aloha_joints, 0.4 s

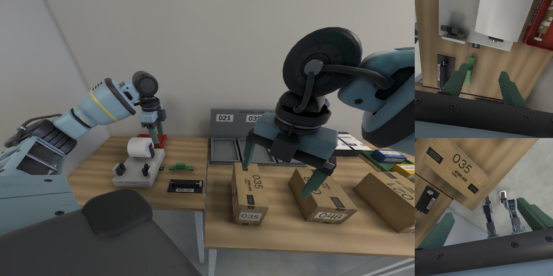R joints 137 2 -83 86 -71 98 -93, 427 68 1080, 0 0 -100, 0 -100 0, 110. L joints 76 79 -29 102 87 -111 -34, 425 510 987, 0 0 -100, 80 60 0, 56. Torso joints 391. Base. Camera 188 55 1311, 63 51 -58, 63 -78 0
[1.329, 1.374, -0.506, 1.786, 1.514, -1.935, -0.595, 0.51, 2.392, 0.030, -1.452, 1.501, -1.246, 1.715, -1.626, 1.00, 0.391, 0.000, 0.000, 0.000]

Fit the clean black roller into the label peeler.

[1.232, 1.330, -0.534, 2.055, 1.523, -1.844, -0.302, 0.51, 2.392, 0.030, -1.452, 1.501, -1.247, 1.714, -1.626, 1.00, 0.391, 0.000, 0.000, 0.000]
